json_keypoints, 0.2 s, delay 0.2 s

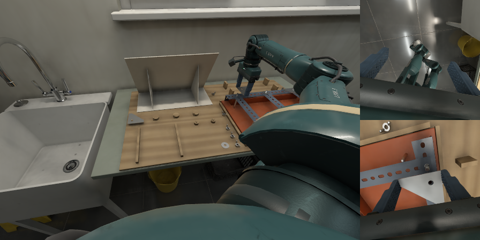R 378 -685 120, -1 0 -100, 87 -49 -1, 75. L 278 366 289, 1 0 -100, 62 -78 1, 110. Base. Head -39 43. Camera 94 -52 486, 57 -46 -68, -63 -78 0
{"right": {"points": [379.4, -684.4, 240.0, 336.4, -661.6, 120.5, 419.1, -707.9, 119.5]}, "left": {"points": [277.4, 366.0, 409.2, 318.8, 315.0, 289.6, 237.9, 416.8, 288.8]}, "base": [0.0, 0.0, 0.000], "head": [-0.680, 0.750]}

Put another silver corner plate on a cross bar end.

{"right": {"points": [385.8, -670.5, 222.1, 347.2, -650.3, 102.5, 421.2, -691.7, 101.7]}, "left": {"points": [277.2, 366.0, 409.2, 318.6, 314.9, 289.6, 237.7, 416.7, 288.8]}, "base": [-0.1, 0.0, 0.000]}
